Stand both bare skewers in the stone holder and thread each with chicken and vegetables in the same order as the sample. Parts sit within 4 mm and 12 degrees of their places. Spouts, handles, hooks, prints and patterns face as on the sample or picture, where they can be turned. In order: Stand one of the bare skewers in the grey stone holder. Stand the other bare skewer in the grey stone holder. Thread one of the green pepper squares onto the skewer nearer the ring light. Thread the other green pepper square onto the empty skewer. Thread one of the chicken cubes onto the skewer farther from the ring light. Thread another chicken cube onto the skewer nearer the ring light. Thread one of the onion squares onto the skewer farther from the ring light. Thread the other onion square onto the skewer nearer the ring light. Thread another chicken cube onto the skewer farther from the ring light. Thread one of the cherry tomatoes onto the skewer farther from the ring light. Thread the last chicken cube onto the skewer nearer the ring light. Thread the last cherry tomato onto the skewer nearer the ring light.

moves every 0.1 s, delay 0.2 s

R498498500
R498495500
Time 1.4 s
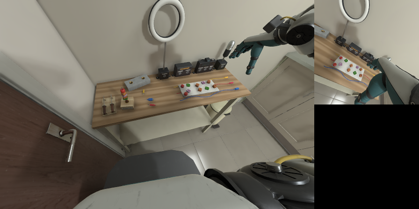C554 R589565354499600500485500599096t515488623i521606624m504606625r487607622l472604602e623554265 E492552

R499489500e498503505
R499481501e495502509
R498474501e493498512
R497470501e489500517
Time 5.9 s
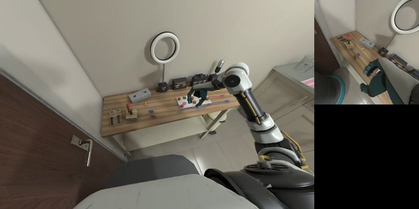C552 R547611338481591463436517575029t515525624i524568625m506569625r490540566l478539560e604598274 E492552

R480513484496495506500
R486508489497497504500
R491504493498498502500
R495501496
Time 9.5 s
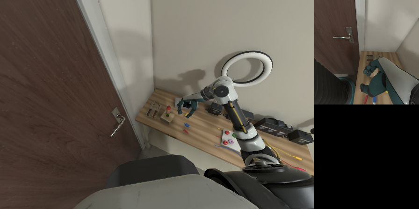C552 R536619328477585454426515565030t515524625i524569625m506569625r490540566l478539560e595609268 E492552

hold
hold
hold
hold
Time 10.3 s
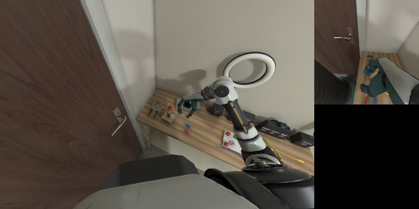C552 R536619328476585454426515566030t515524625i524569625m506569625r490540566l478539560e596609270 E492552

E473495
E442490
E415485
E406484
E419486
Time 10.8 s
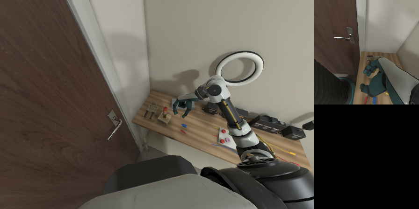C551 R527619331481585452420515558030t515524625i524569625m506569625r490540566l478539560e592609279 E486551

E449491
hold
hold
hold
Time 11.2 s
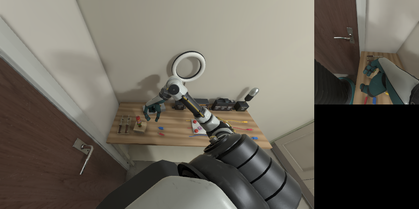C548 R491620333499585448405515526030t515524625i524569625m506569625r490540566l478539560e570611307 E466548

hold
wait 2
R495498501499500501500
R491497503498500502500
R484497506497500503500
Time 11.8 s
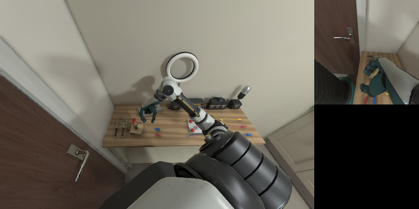C547 R488621332501585448404515523030t515524625i524569625m506569625r490540566l478539560e568611309 E464547

R477497509497499503500
R469498511496498504500
R461499513495498505500
R454502513495498505500
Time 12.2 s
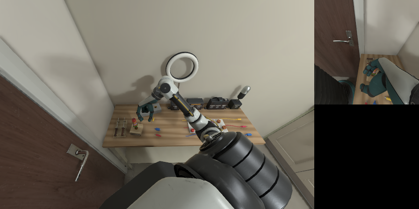C547 R482620335498583445403512522030t515524625i524569625m506569625r490540566l478539560e558615309 E464547

R449505512496498505500
R447512510498497504500
R448518508500495502500
R452525505502494500500
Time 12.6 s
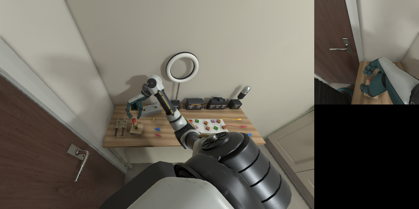C547 R465621340494579439402507519030t515524625i524569625m506569625r490540566l478539560e532620309 E464547

R455530503504494499500
R460536501505493497500
R463539500506492496500
R468539499507492496500
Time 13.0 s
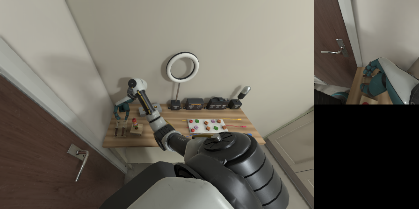C547 R445631343498579439401506511030t515524625i524569625m506569625r490540566l478539560e508617306 E464547

R473536499507493496500
R479531499506495496500
R484524499505496497500
R489516499504497498500
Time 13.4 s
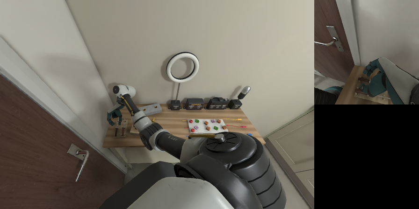C547 R433645343508583444401510501030t515524625i524569625m506569625r490540566l478539560e493610305 E464547

R493509498503498499500
R497504498
hold
R500498499501500500500
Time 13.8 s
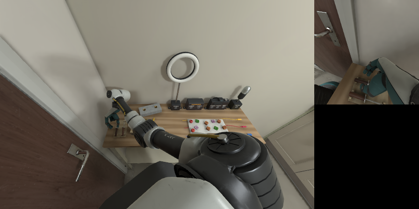C547 R427654343515585449401515496030t515524624i524569625m506569625r490540566l478539560e488605305 E464547

hold
hold
R500502499500499500500
R500505499500498500500
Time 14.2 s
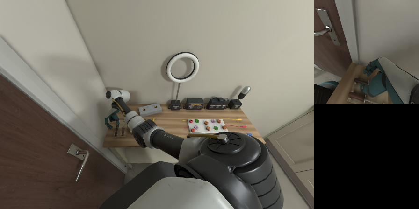C547 R427655343515586451401515495030t515524625i524569625m506569625r490540566l478539560e488605305 E464547

R500511499500497500500
R500515499501497500500t500506500i500495500m500496500
R500519499501497500500
R500517499t500506500i500495500m500495500
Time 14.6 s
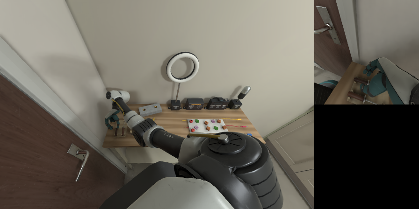C547 R427658343516586451401515493030t515524625i524569625m506569625r490540566l478539560e487603306 E464547

R500514499t500505500i500495500m500495500
R500508499500500500500t500505500i500495500m500495500
R500503498t500505500i500495500m500495500
Rt500505500i500495500m500495500
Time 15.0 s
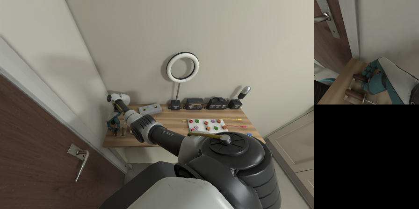C547 R427666343518586452402515490017t515531625i524563625m506564625r490540566l478539560e486600309 E464547

Rt500500499i500499500m500495500
Rm500495500
Rt500500499m500494499
Rt500507499i500497499m500498499
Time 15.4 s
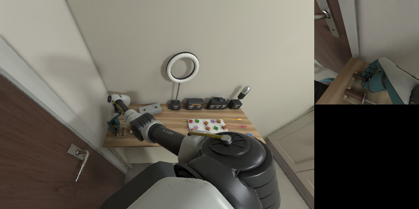C547 R427667343518586452402515490010t515534625i524559626m507559626r490540566l478539560e485599310 E464547

Rt501513497i499494498m499497497r500500497l501500498
R500498499t501516496i499493498m499496497
Rt501511496i499494498r500500497l501500497
R500496499t501511497r500500497l501500497
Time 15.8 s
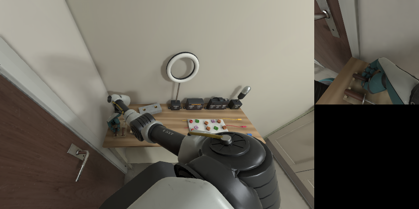C547 R427667343518586452402515490009t515534625i524558625m507557626r490540566l479539559e486599309 E464547

R500493499r500500497
R502488501502500500500r500500497l500500498
R504484504504500500500r500500497l500500498
R508481508506500501500t502512496l500500498
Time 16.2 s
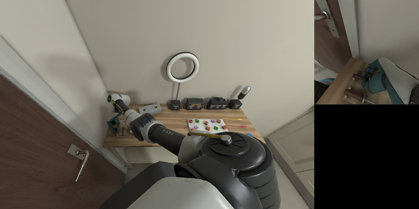C547 R427666343518586452402515490008t515535624i524558625m506557625r490540562l479539556e486599309 E464547

R513478513508500502500i498493498m500494497r500501497l500501498
R519477518511501502500l500501498
R523477521514501502500t501513496
R528480524517501502500t502514495i499492497m499493497r499501499l500501499
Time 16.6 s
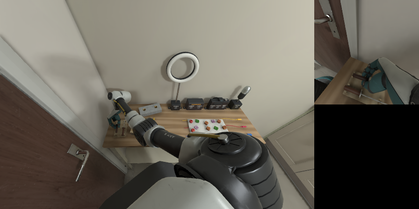C547 R430659347516590459401514492008t515535624i524558625m506557625r491540558l479539553e489605306 E464547

R531483525518501503500
R534487525519501503500r499501499l500501499
R536490524520502503500i498492497r500502499l500501499
R536493523520502503500
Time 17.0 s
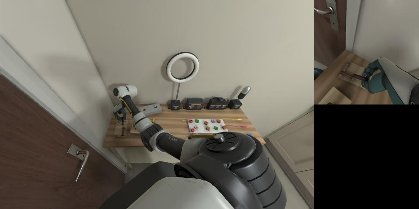C547 R440652358512597479401512496007t515535624i524558625m506557625r490541557l478541552e497613304 E464547

R536494522521501503500
R535493520521501502500
R535493518520501501500
R535494518520501501500
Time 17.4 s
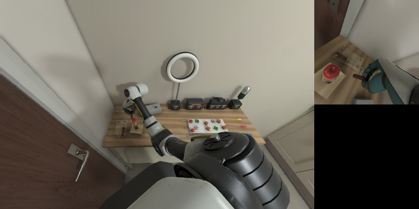C547 R455649369507599507400507501007t515535624i524558625m506557625r490543556l478542551e509620301 E464547

R534494517521501501500
R534494516521501501500
R533494515521501501500
R531495515521501501500
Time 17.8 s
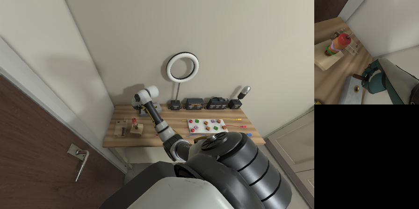C547 R469647378505593535400504505007t515535624i524558625m506557625r490543556l478542551e523626297 E464547

R530497514521501501500
R529500513520501500500
R527503512519501499500
R523505511518501499500
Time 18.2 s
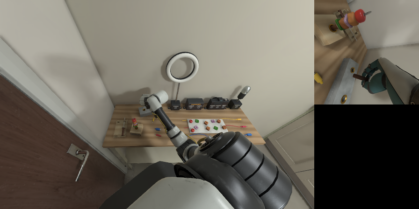C547 R482645386504580560400500507007t515535624i524558625m506557625r490543556l478542551e539629292 E464547

R519507510516501500500
R515506508512501500500
R511505505509501500500
R507504503506501499500t501514496i499491497m500495498
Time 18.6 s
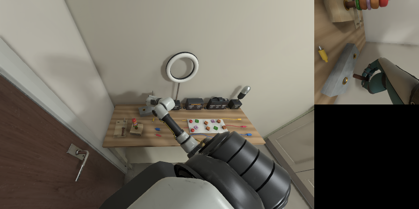C547 R491646392506562578400499508007t515535624i524558625m506557625r490543556l478542551e551629286 E464547

R504503501504500499500
hold
hold
hold
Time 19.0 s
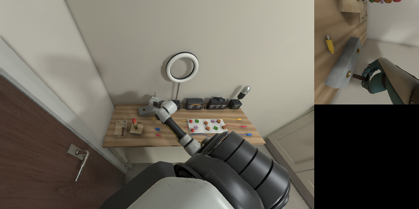C547 R495648394507555584400499509007t515535624i524557625m506557625r490543556l478542551e554629284 E464547

R499500499500500501500
R499501499
R500503499499500502500
R500505499499500502500
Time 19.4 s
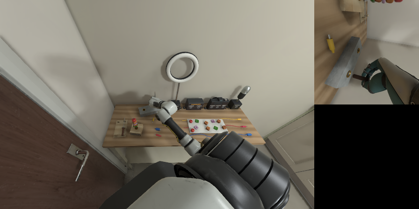C547 R495649394506554584400498509007t514535624i524557625m506557625r490543556l478542551e554629284 E464547

R500507498499500502500
R499508498
R499509499
R499510499
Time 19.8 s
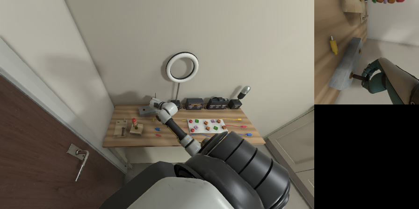C547 R496651394505555583400495509007t514535624i524557625m506557625r490543556l478542551e555629284 E464547

R500511499t503515495m500494497
R500515499
R501515500t506514495i498492497
R500512501
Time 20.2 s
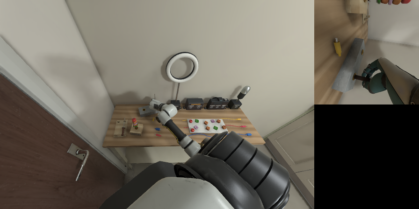C547 R495654394504555584401495509007t512535624i524556625m506557625r490543556l478542551e554629283 E464547

Rt506512497m499496499
R499499500t504509498i497492497m499497499
Ri497491497
Ri498492497
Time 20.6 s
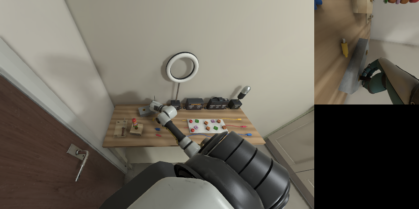C547 R496659394505556583400495509006t514536624i524558626m506556625r490543556l478542551e553630282 E464547

Rt504510497
Rt502505499i499496499m500499500
R499499499t499500500i499500500m500500501
Rt500498500i500502500m500502500
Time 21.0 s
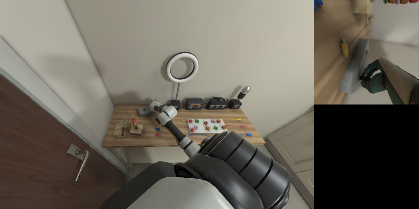C547 R496659394505555583400495509007t515535624i524558625m506556625r490543556l478542551e553630282 E464547

R499499498t500496500i500504500m500504500
R499498497t501490499i500510499m500512499r500499502l500499501
Ri500510500r500497503l501497503
R499498496t500494500i500506500r500499505l500499504
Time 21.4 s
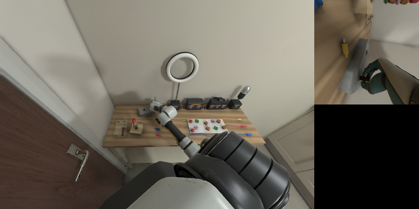C547 R496659394505555583400495509012t514533625i523560626m506558626r490543556l478542551e553630282 E464547

R499498495r500499504l500499503
R498497490499500500500l501500505
R496494486498500500500r500500502
R492491482495499501500r500500502l501500504
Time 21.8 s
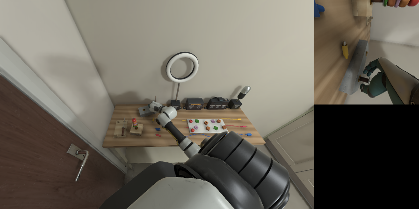C547 R495658392505556583400495509030t515524624i523569626m506569625r490541561l478540555e553630281 E464547

R488490478491499501500r500500502l500500502
R483489477487498501500r500500502
R479489479484497501500r500500502
R476489483482497501500
